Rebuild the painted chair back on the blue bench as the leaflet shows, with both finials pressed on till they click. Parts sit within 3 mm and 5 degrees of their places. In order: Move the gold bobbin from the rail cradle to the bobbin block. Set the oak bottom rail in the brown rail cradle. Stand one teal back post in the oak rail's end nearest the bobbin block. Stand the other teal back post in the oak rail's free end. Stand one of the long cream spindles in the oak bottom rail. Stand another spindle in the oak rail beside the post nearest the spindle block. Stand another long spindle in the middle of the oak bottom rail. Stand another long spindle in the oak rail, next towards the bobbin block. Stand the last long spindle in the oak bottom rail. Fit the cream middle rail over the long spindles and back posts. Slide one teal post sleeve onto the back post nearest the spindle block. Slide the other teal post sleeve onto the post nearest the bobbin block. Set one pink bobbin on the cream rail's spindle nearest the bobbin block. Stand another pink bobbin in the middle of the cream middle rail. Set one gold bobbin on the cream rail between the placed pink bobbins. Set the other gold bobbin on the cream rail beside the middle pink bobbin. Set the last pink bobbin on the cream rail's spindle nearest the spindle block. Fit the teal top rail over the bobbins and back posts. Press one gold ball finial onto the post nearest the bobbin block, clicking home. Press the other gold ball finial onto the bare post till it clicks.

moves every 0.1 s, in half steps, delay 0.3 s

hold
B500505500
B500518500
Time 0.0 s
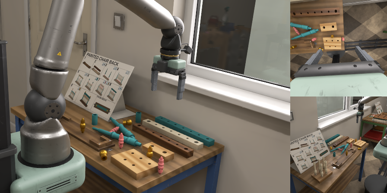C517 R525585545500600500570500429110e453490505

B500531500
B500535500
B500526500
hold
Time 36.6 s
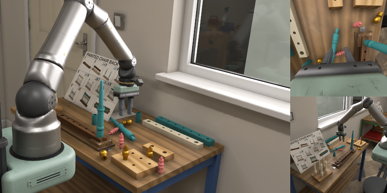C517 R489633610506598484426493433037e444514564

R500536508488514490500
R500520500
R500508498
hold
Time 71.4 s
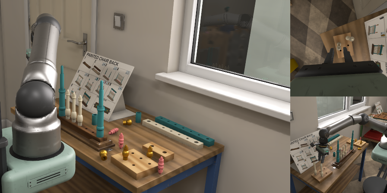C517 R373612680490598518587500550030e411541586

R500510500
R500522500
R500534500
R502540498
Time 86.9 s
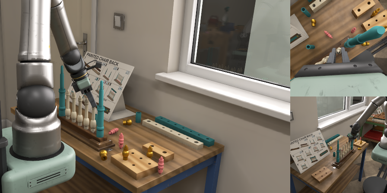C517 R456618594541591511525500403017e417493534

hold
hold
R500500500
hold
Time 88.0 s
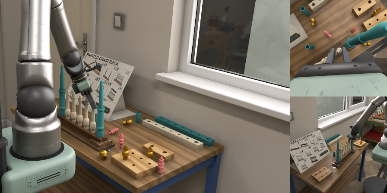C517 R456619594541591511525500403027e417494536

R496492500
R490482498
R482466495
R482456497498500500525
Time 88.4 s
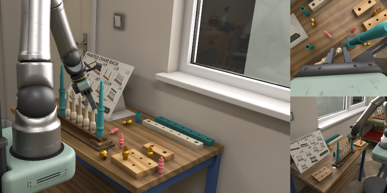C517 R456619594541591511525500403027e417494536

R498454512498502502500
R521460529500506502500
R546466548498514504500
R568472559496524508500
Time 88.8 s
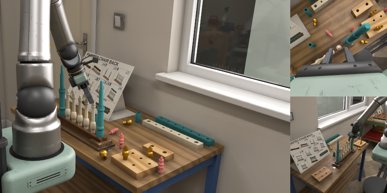C517 R453611594541591510525500403051e418491529

R584492557498532510500
R592512546498536510500
R595530536498536510500
R595542528500536510500
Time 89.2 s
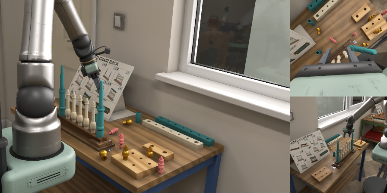C517 R465604605537593503511499401052e421493533

R593548520504536510500
R593552516504534512500
R594552514506534512500
R592554512508534512500
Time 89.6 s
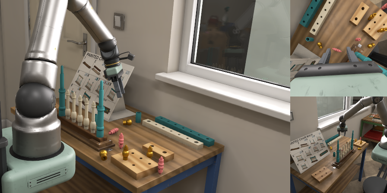C517 R485612612529595493484497401052e429502551

R592552512508532512500
R594552512510532512500
R592552512512532512500
R592550512512530512500
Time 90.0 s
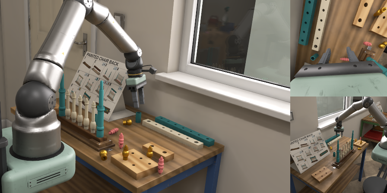C517 R506623615517598490458498409052e444513564

R594552514512528512500
R589554516512526512500
R576556513508520508500
R556554510504512504500
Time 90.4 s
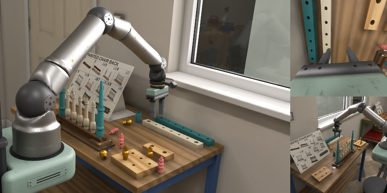C517 R527635617506600495438499421052e462528569

R530540507
R510524502502500498500
hold
hold
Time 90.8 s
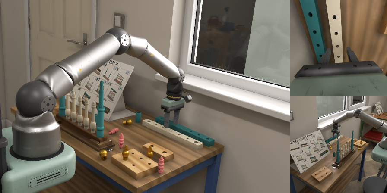C517 R541647620499600499429499430052e478545571

hold
R500502500
R500508500
R500518500
R500528500
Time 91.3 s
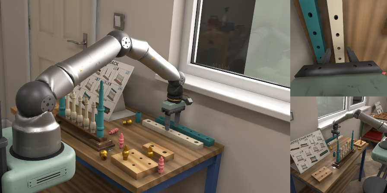C517 R542649620500600500429500430052e479547571

R500536500
R500532500
R500522500
hold
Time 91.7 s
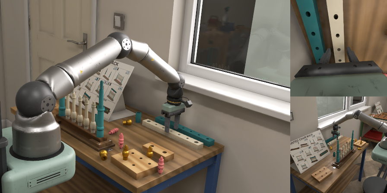C517 R542652620500600500429500430052e479549571

hold
R500500500500500500460
R500500500500500500460
R500500500500500500460
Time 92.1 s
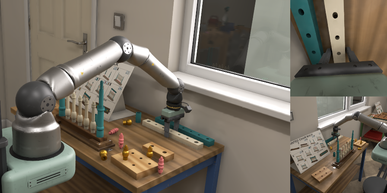C517 R542657620500600500429500430052e480553572

R500500500500500500490
R500498500500500500490
R500494500500500500490
R500484500
R498468500
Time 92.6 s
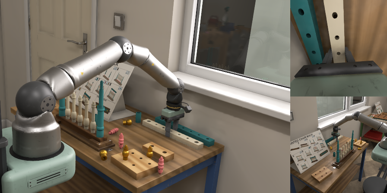C517 R542657620500600500429500430038e480553572

R492452500
R472432497
R452420492
R432420491
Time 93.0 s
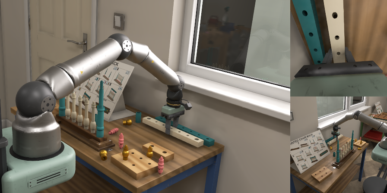C517 R541653620500600500429500430038e480550572

R420430491500500502500
R412436491502498502500
R410438490
R408438492
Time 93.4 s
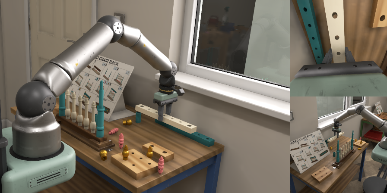C517 R530636619500600500429501430038e471534569

R408438492500500502500
R408438492
R410438492
R410436494
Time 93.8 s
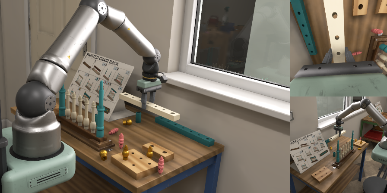C517 R510623617500600502429501429038e457518563

R412436496
R412436496
R412436494
R412434494498500500500
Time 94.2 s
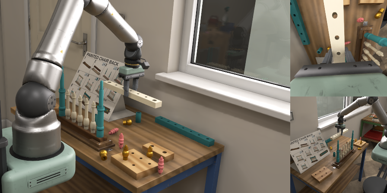C517 R490609615499600502429501429038e443506554

R412436494
R410440494
R408444492498500500500
R404452492498502500500
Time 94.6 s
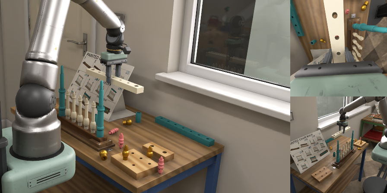C517 R470595614500600501429501429038e433497543

R404462490
R418484489
R438506490
R466514497
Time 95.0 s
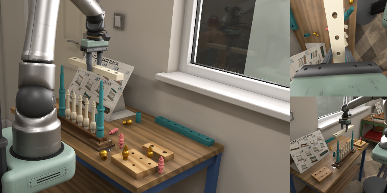C517 R450583613500600500429500430038e426493533

R488512500
R500508500
hold
hold
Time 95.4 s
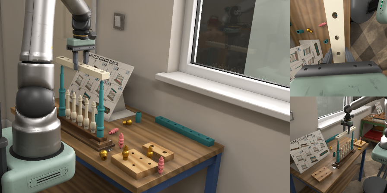C517 R439584611500600500429500430038e423491529

hold
R500510500
R500524500
R500534500
R500538500
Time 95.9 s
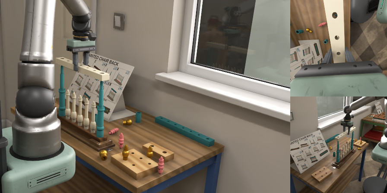C517 R439585611500600500429500430038e423491529

R500532500
R500526500
R500518500
R500514500
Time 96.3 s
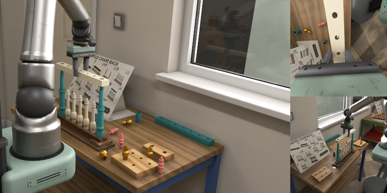C517 R439592611500600500429500430038e423492532

R500512500
R500510500
hold
hold
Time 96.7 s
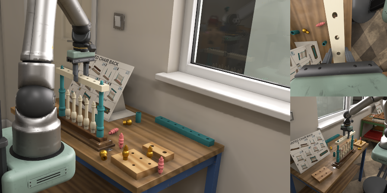C517 R439597611500600500429500430038e423493534

hold
hold
R500512500
R500524500
R500534500
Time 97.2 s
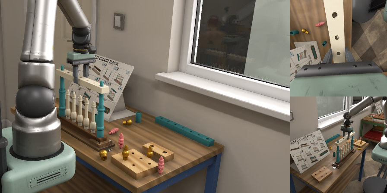C517 R439598611500600500429500430038e423493535

R500538500
R500542500
R500540500
R500528500
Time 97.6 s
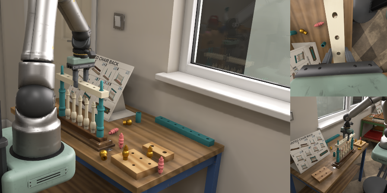C517 R439604611500600500429500430038e423494537

R500518500
R500512500
R500510498
R500510498
